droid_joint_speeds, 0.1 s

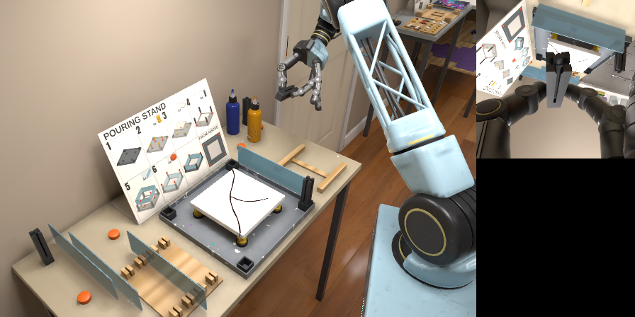R joints 42 48 -35 80 53 105 103, 496 -505 277, 30 70 -65, -95 22 -20, 18, tips 0 -22 175, 30 105 172, 0 20 178, -30 94 176. Torso joints 550. Base. Camera 251 622 897, 27 -73 -62, -94 -35 0

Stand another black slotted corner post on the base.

[0.14, 0.00, 0.37, 0.21, -0.03, 0.26, -0.93, 0.97, 0.000, 0.000, 0.000, 0.000, 0.000, 0.000, 0.000, 0.000, 0.000, 0.000, 0.000, 0.000, 0.000, 0.000, 0.000, 0.00]
